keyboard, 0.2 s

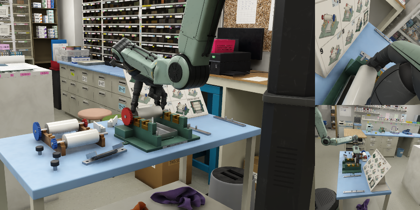R -35 306 1313, 0 100 -1, 79 0 61, 115, tips 19 -13 148, 30 123 150, 8 122 151, -14 52 68. Base. Camera 420, 0 22 98, 100 -2 0

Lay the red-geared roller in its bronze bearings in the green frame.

> f5 x14
